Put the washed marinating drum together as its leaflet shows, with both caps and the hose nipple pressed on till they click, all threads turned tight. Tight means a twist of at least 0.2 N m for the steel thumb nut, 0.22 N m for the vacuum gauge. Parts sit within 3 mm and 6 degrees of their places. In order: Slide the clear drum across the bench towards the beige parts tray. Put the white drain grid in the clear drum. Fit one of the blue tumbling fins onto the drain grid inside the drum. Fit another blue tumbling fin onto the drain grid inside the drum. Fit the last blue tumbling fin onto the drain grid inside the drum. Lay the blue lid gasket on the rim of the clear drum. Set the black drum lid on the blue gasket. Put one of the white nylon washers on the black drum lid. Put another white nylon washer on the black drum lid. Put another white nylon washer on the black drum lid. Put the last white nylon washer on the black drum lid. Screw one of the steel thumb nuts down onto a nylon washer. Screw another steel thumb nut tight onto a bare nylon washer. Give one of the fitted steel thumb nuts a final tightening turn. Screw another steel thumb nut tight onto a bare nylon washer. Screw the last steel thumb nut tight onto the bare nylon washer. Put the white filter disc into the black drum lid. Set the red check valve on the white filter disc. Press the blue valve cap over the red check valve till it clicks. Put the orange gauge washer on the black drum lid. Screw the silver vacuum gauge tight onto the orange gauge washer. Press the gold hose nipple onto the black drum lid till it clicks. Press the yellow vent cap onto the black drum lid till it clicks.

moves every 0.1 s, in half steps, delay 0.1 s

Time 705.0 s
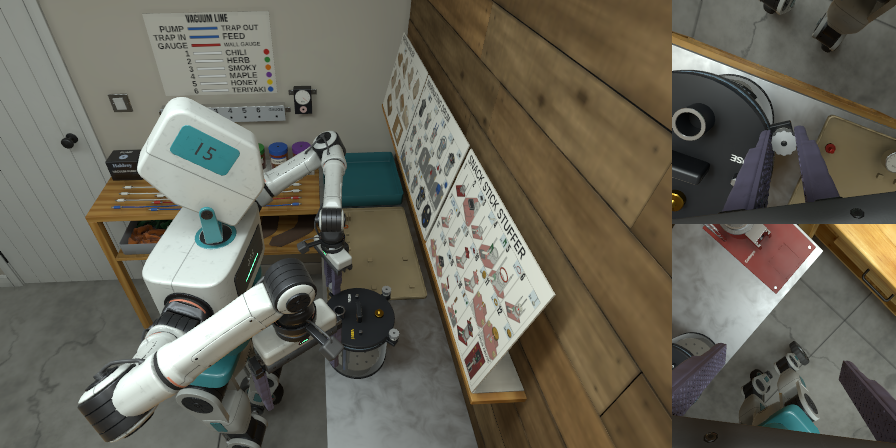C541 R483680345500600500419500441128e421647321 L496741451500600500456500590025e494665526

L502500499500614500500
L502500499500614500500e507518500
L502500499500614500500
L502500499500614500500
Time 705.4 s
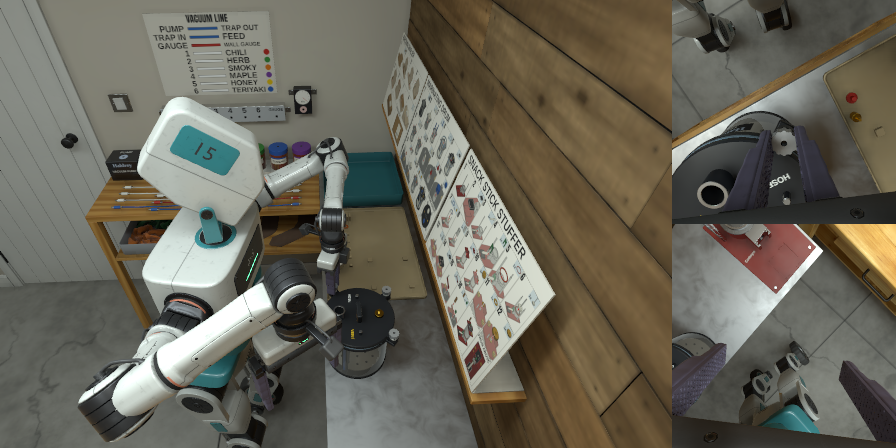C541 R483680345500600500419500441128e421647321 L496741451500600500541500591025e496670527

L502500499500614500500
L502500499500614500500
L502500499500614500500e505514497
L502500499500614500500
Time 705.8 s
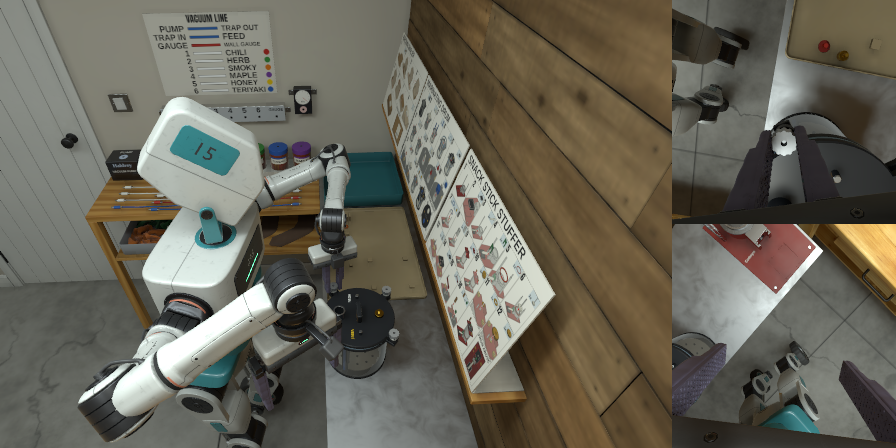C541 R483680345500600500419500441128e421647321 L496741452500600500596500527025e498675527

L502500499500614500500
L500500497500614500500
L500500497500614500500
L499500498500614500500e504516499
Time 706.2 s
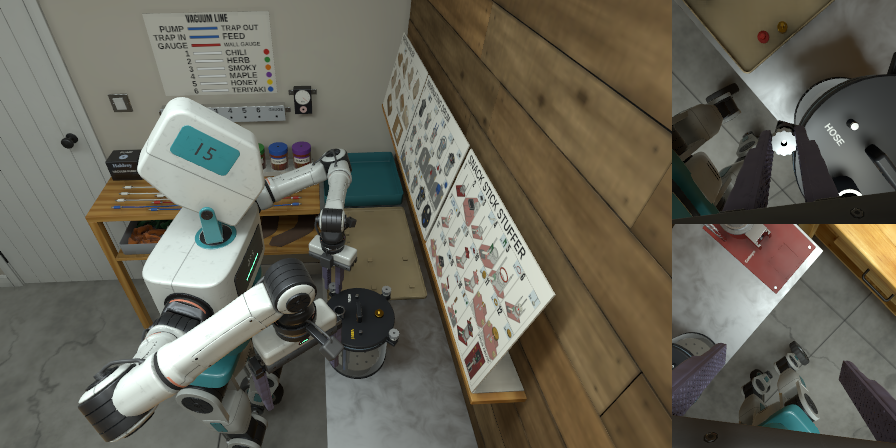C541 R483680345500600500419500441128e421647321 L496741452500600500583500444025e499679526

L499500498500614500500
L500500500500616500500
L500500500500616500500e503514498
L500500500500618500500
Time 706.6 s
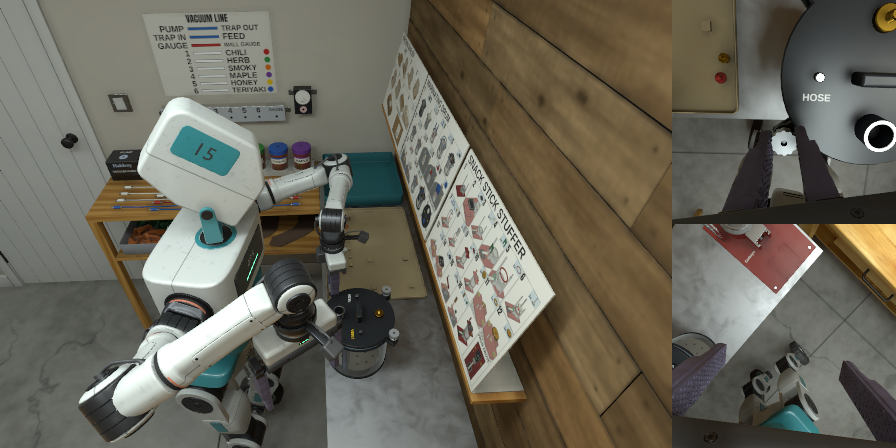C541 R483680345500600500419500441128e421647321 L496741451500600500511500401026e500684526

L499502498500610500500
L500502500500566500500
L500502500500526500500
hold
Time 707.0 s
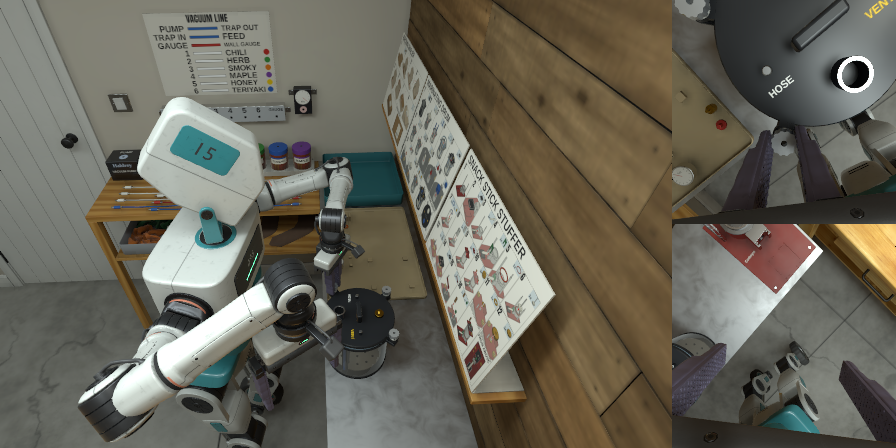C541 R483680345500600500419500441128e421647321 L496741451500600500451500413025e500686525

hold
L500500500500544500500e500502497
L500500500500588500500
L500500500500602500500
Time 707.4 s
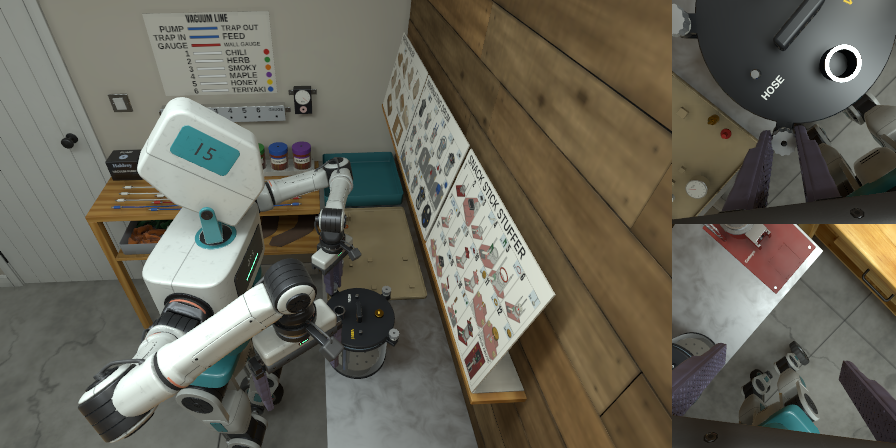C541 R483680345500600500419500441128e421647321 L496741451500600500432500427025e500687525

L500500500502598499500e502506496
L500500500502562499500
L500500500500522500500
hold
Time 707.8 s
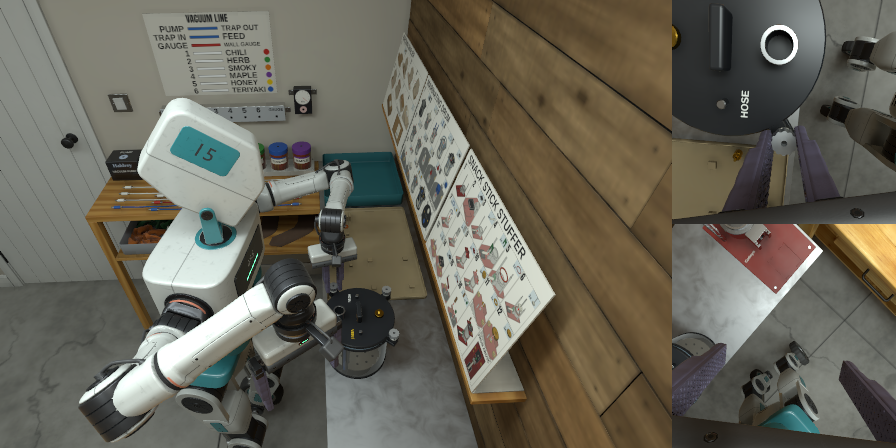C541 R483680345500600500419500441128e421648321 L496741451500600500404500473025e501688525

hold
L500500500500502500510
L500500500500502500508
hold
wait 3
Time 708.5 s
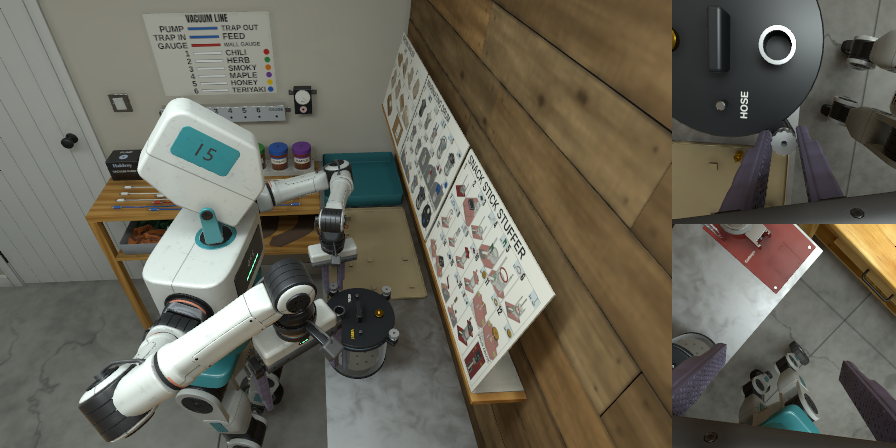C541 R483680345500600500419500441128e421648321 L496741451500600500404500474033e501689525

hold
hold
L500472507500496500500
L502448520500490500500
L506460554500472500500
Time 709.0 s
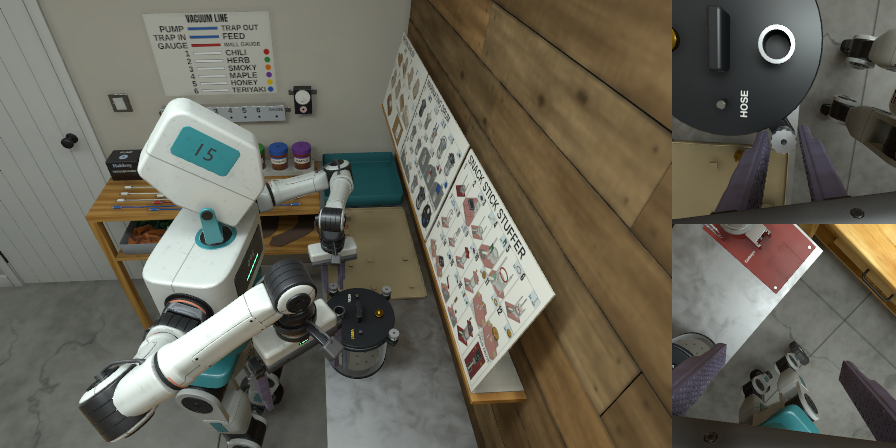C541 R484680345500600500419500441128e421648321 L496738452500600500404500473033e501687525

L510488591500454500500
L512508607500448500500
L512522607501448502500e438516600
L513534601501448502500
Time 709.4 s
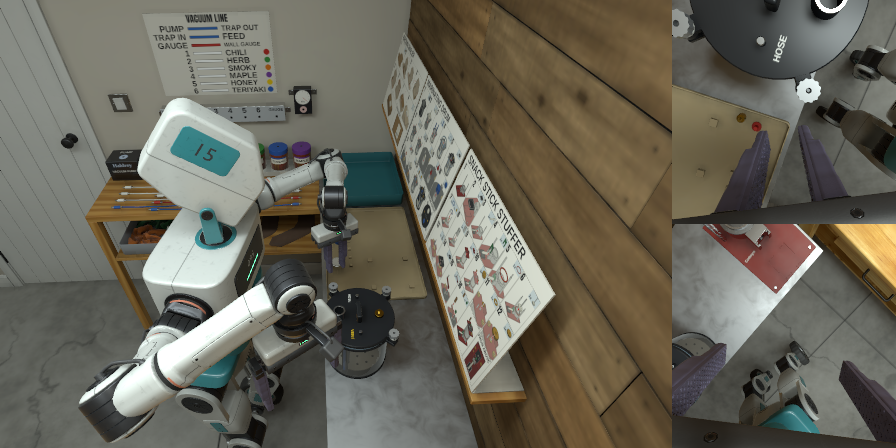C541 R483680345500600500419500441128e421648321 L498734469501600499416500446033e492687541

L510544598501450502500
L511552595502452499500
L511556595502452499500
L510558591503454500500
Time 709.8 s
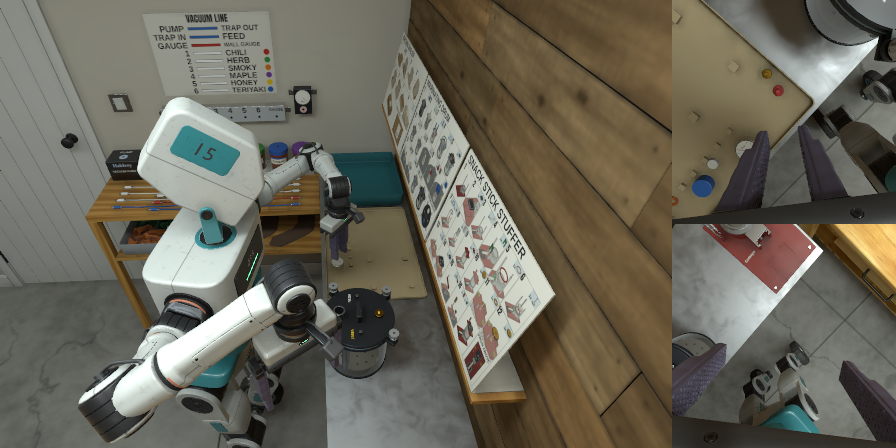C541 R483680345500600500419500441128e421647321 L501743491500600499443500418033e476693560

L511560588503456500500
L511562588500456500500
L510562591499456498500
L510562591502454499500
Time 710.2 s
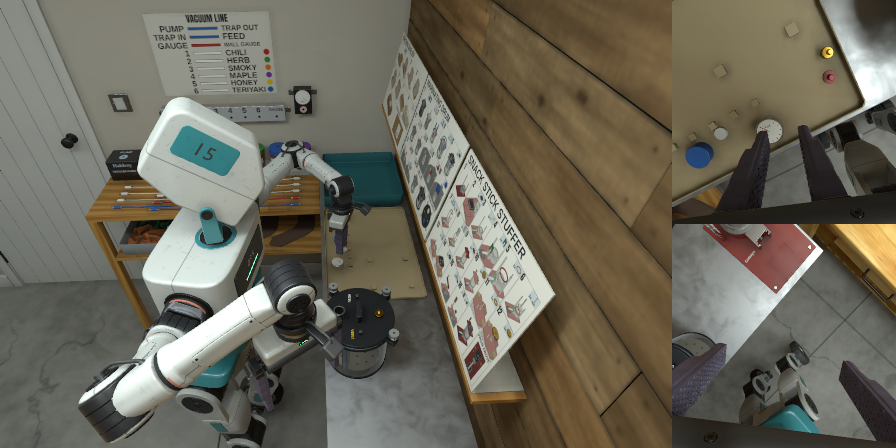C541 R483680345500600500419500441128e421647321 L503757511500600500475500403033e458697571

L509560586502456499500
L511556578502460499500
L508548570502464499500
L506536554500474500500
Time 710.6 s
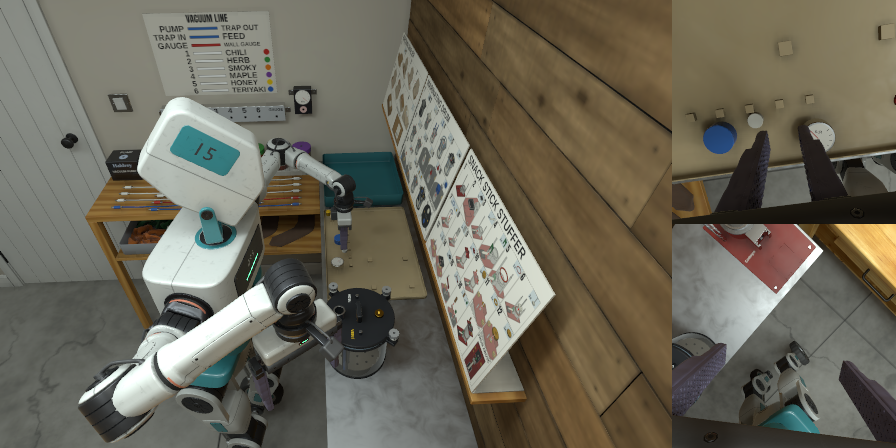C541 R483680345500600500419500441128e421647321 L505770530500600500508500400033e445697575

L504524537500482500500
L502512516
L501502504
hold
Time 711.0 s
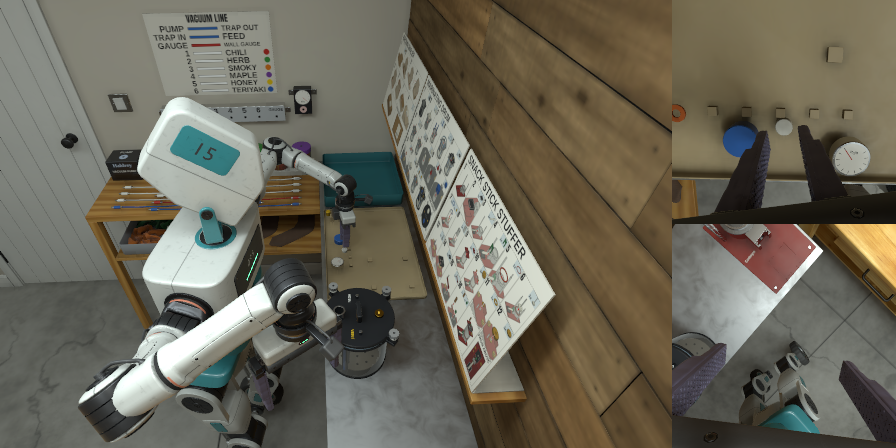C541 R483680345500600500419500441128e421647321 L506776539500600500523500403033e442697576

hold
L502518499
L502536499
L500540500
L499532498
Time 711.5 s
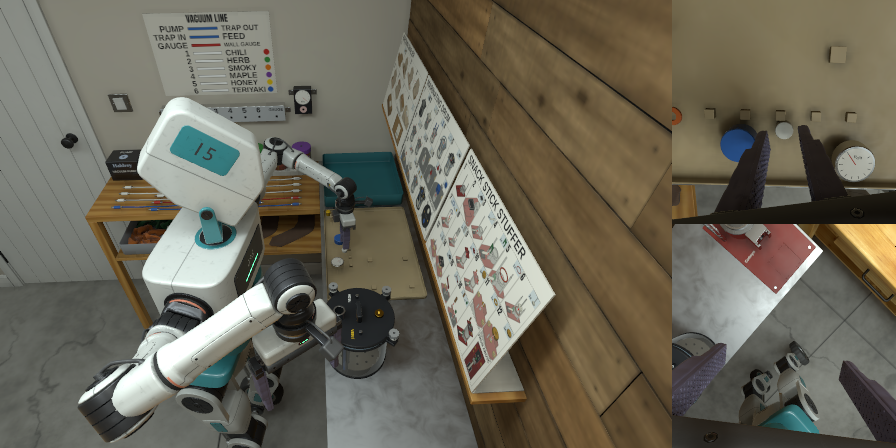C541 R483680345500600500419500441128e421647321 L506780539500600500522500403033e443697576

L499524498
L502518499
L500510500
hold
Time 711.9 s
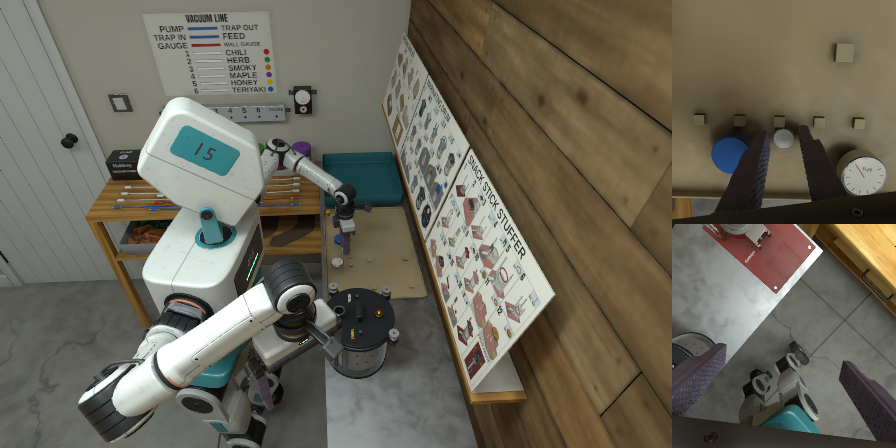C541 R483680345500600500419500441128e421647321 L506786538500600500522500402033e444698575

hold
L500500500500500500467
hold
hold
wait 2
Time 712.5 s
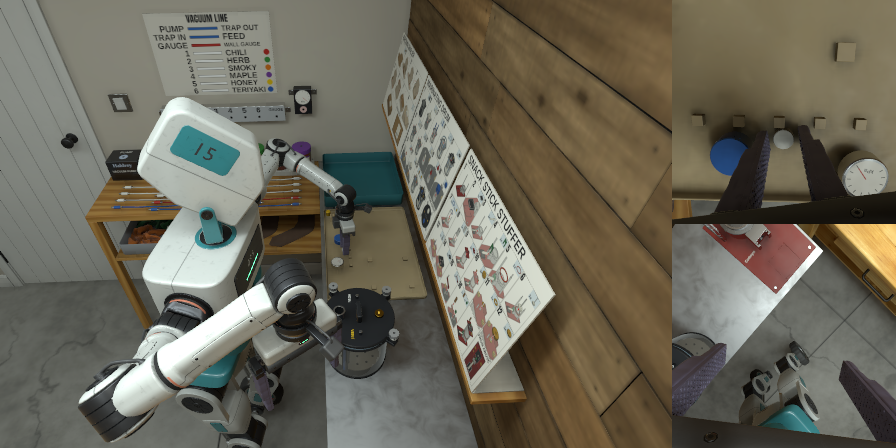C541 R483680345500600500419500441128e421647321 L506786538500600500522500403033e444698575

hold
hold
hold
L502470499
L500442493
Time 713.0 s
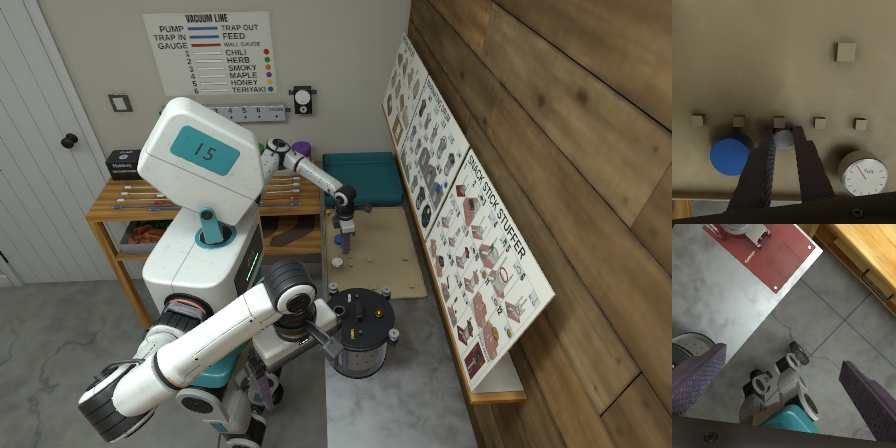C541 R483680345500600500419500441128e421647321 L506786538499600500522500402021e444698575

L498430472500498500500
L498428452
L497430433500498500500
L496434422500496500500
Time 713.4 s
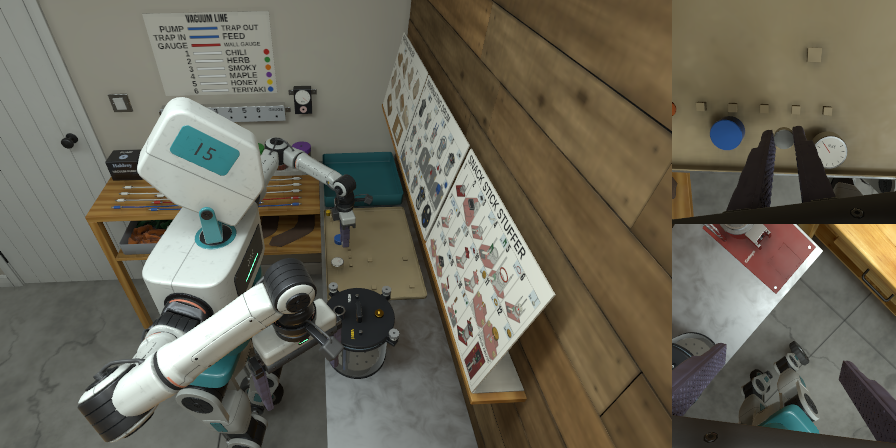C541 R483680345500600500419500441128e421647321 L506770531501600500523500403021e444697575

Re500500500 L498438418500496503500e561496482
L498438418500496503500
L498436418500496500500
L496438417498496501500
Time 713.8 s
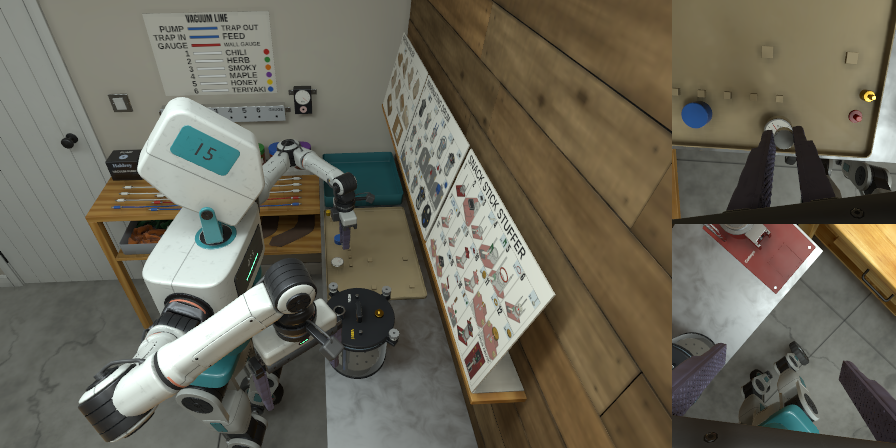C541 R483680345500600500419500441128e421647321 L505756513500600501527501404021e457696572

L496440417498496501500
L497440416
L498442413498496501500
L497448412498496501500
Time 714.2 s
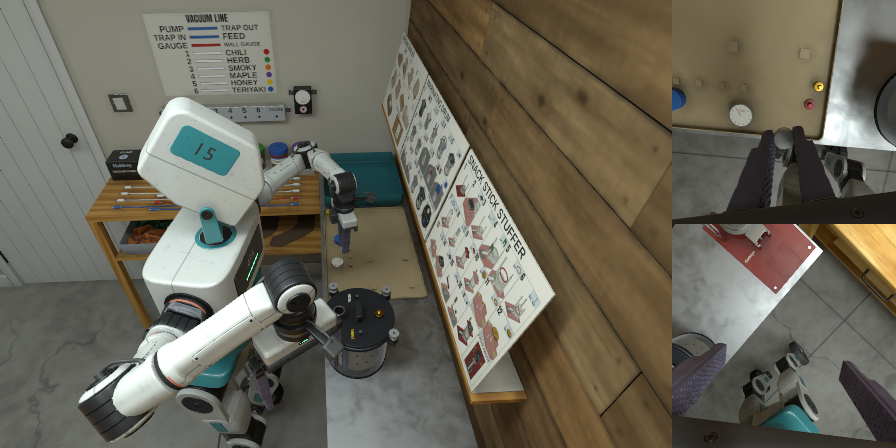C541 R483680345500600500419500441128e421647321 L505742494500600501529501404021e473693562

L497454409500496500500e567464431
L496460405500496500500e557446425
L497468402498496501500e549448424
L496474400497496500500
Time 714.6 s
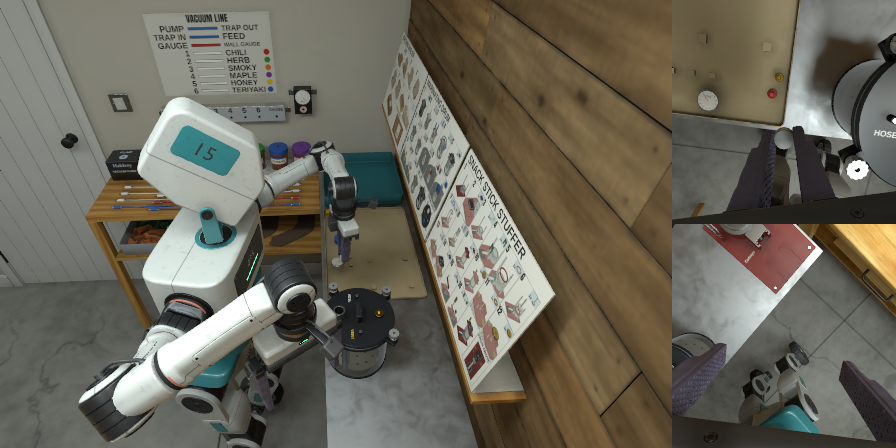C541 R483680345500600500419500441128e421647321 L504732474500600501532501405021e488684547

L497484399497496500500
L496490397499496498500
L496496397499496498500
L497498399497496500500
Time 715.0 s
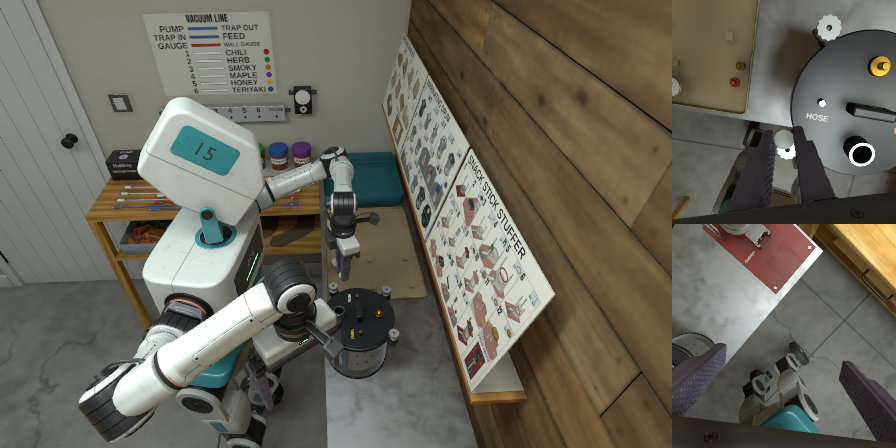C541 R483680345500600500419500441128e421647321 L503729451500600501536501407021e498678526

L497500409497496500500
L498502421499496498500e507484429
L499502442e502488447
L500500461497498500500
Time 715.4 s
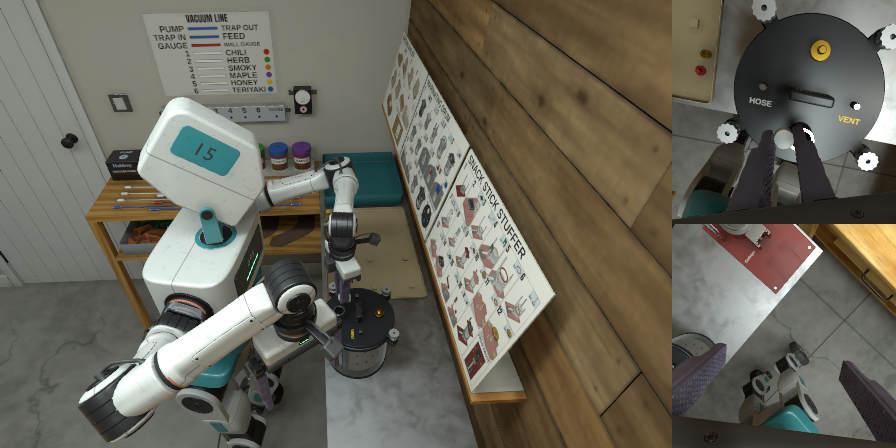C541 R483680345500600500419500441128e421647321 L502729432500600501539501408021e502675507

L501500480
hold
hold
hold
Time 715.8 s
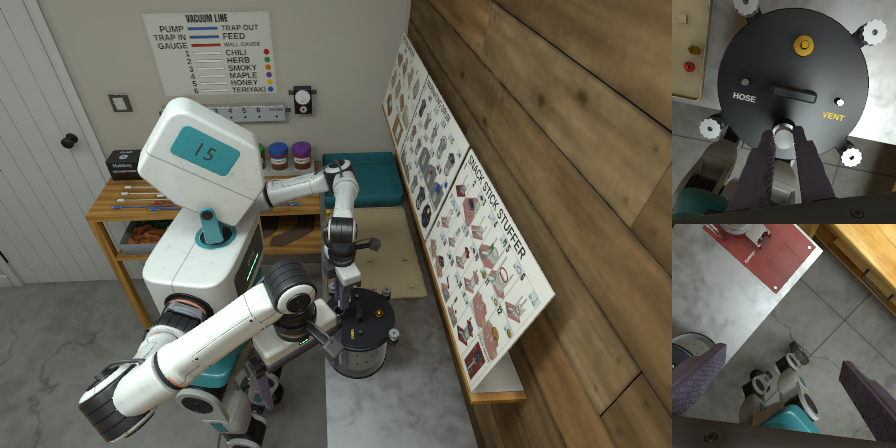C541 R483680345500600500419500441128e421647321 L502729428500600500539500408021e502675502

L494512499
L488524496
L490524497
L496518498
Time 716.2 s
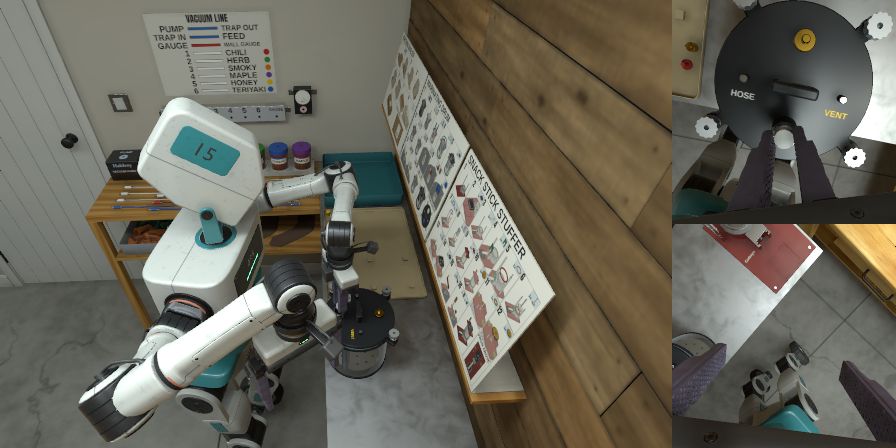C541 R483680345500600500419500441128e421647321 L501732428500600500539500408021e503676502

L500510500
hold
L500500500
hold
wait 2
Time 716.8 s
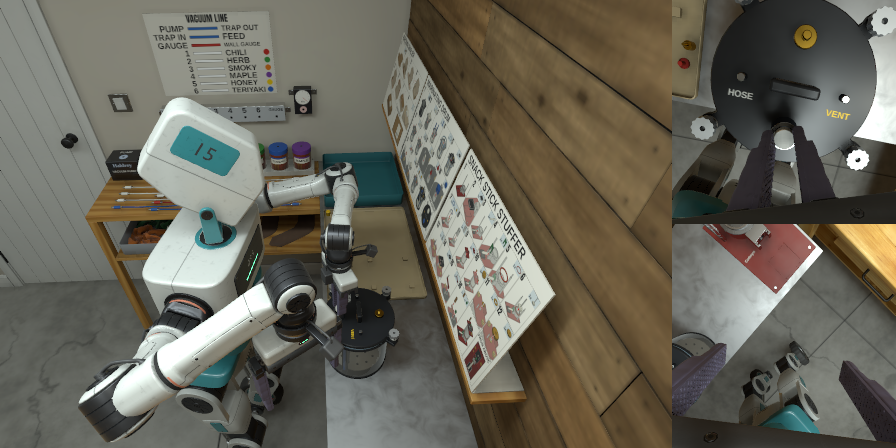C541 R483680345500600500419500441128e421647321 L501734428500600500539500408021e503677502

L497502500
L497506500
L500508500
L500510500
L500510500
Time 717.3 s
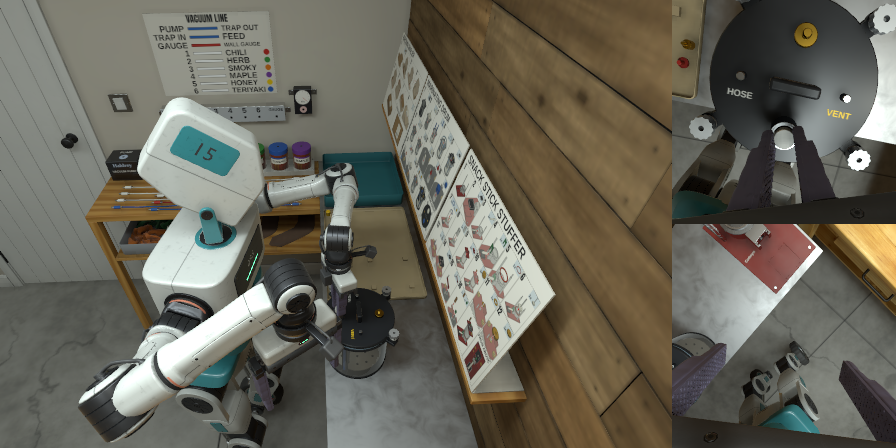C541 R483680345500600500419500441128e421647321 L500735428500600500539500408021e503677502

L500500500
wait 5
L500500500500500500510
L500500500500500500509
hold
hold
hold
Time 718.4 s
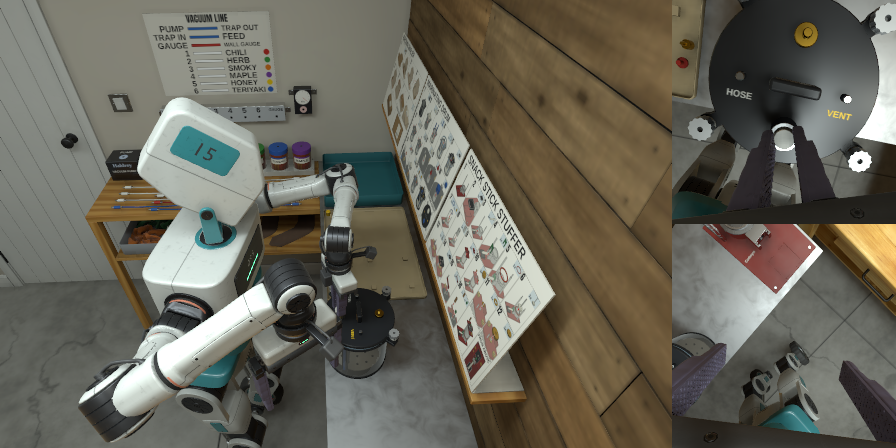C541 R483680345500600500419500441128e421647321 L500735428500600500539500408021e503678502

hold
hold
hold
L501470504
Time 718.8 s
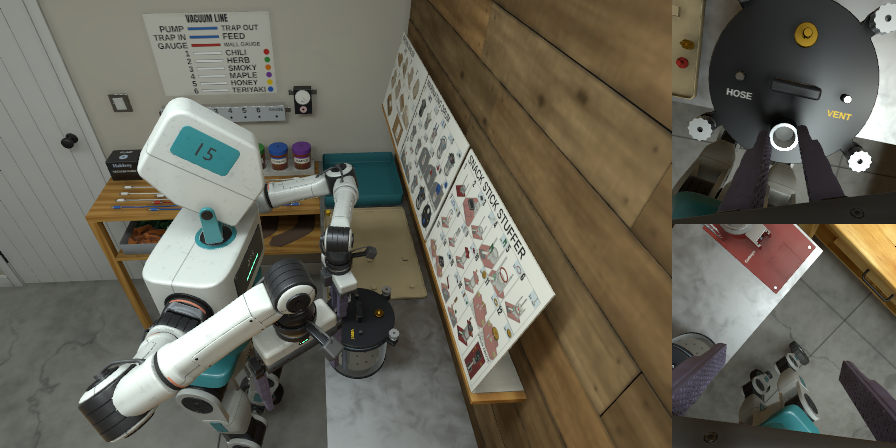C541 R483680345500600500419500441128e421647321 L500735428500600500539500408030e503678502

L502442513500500500488
L507440544
L510456576e483472570
L512482597e477478592
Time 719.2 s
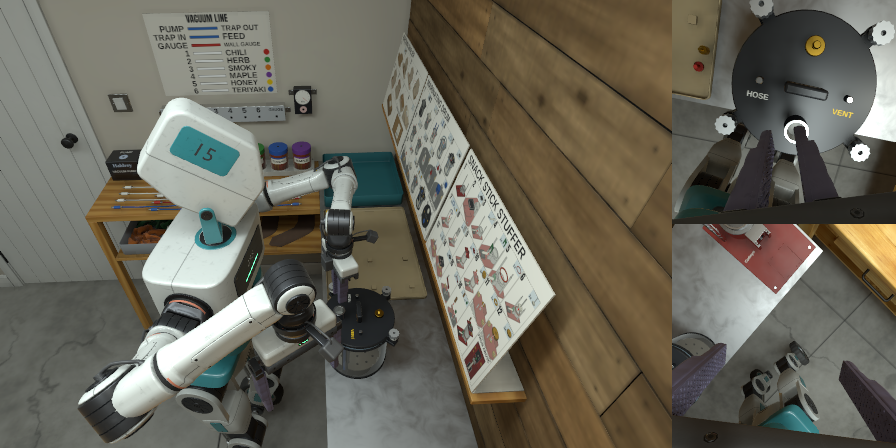C541 R483680345500600500419500441128e421647321 L501725434500600500539500408018e502674506

L513508601e477502597
L512540594e480528590
L512566582
L509580572
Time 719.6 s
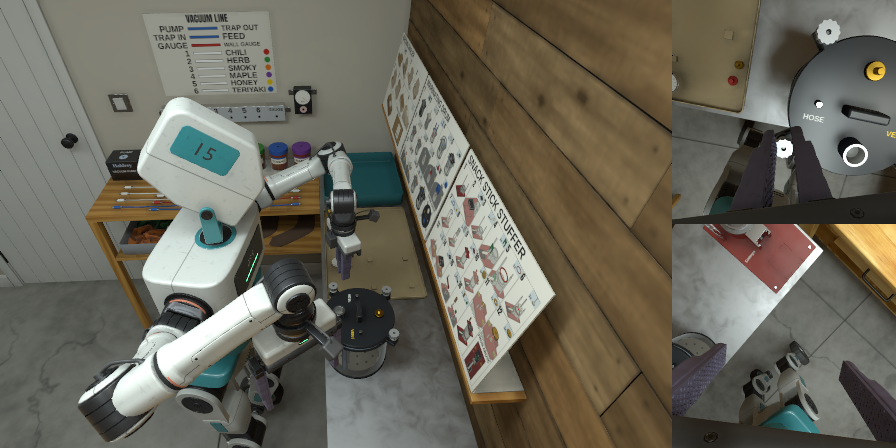C541 R483680345500600500419500441128e421647321 L504729456500600499539499408018e497674527

L509588565
L507592559
L508594556
L508594553
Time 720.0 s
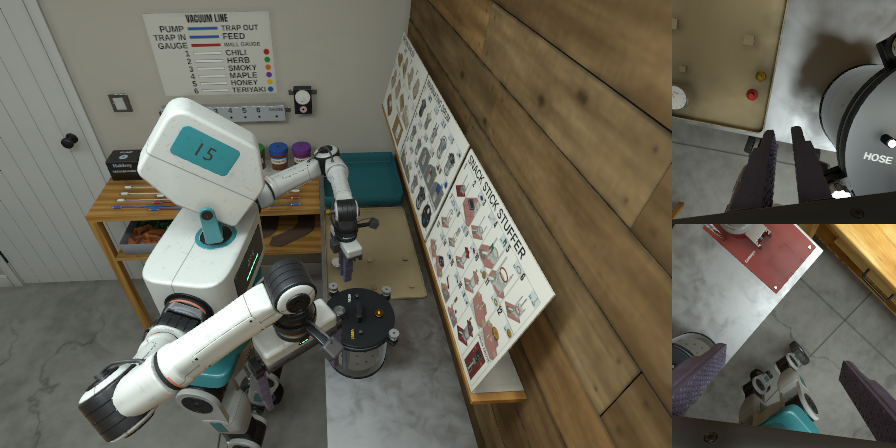C541 R483680345500600500419500441128e421648321 L506749470500600500539500408018e492686542

L507592551
L505586548
L506574543
L506554533
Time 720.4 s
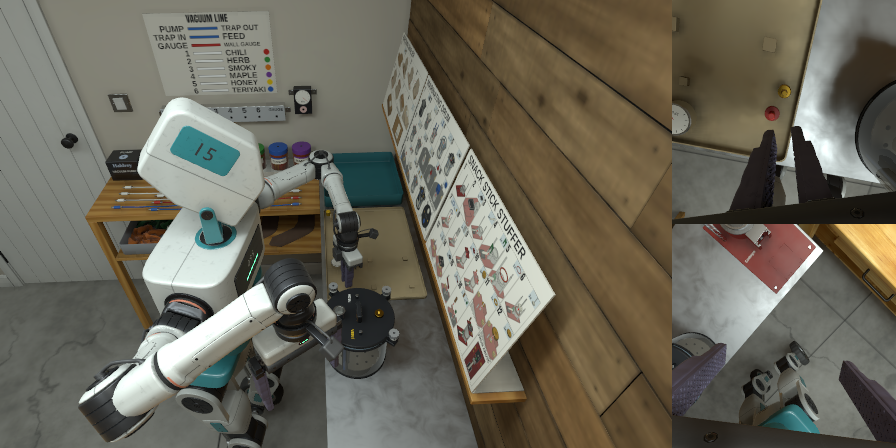C541 R483680345500600500419500441128e421648321 L507769481500600500539500408018e485696552

L503536522
L501520512
hold
hold
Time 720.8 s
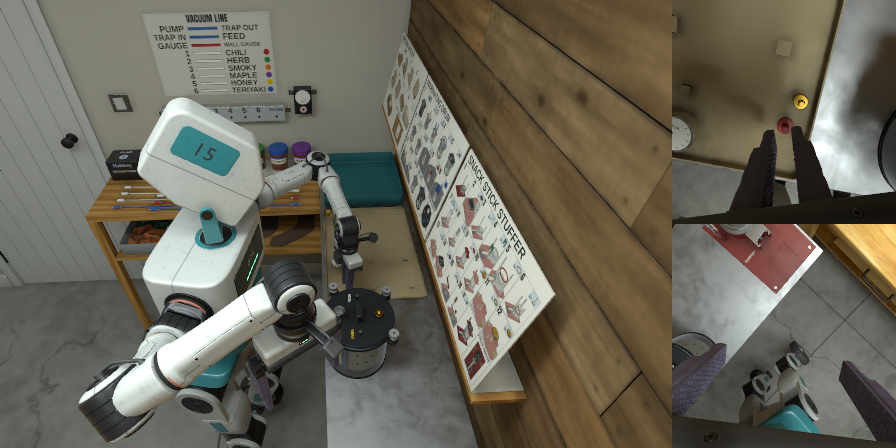C541 R483680345500600500419500441128e421648321 L508776485500600500539500408018e482700555

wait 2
L500514497
L500530497
L502530499
L502524499
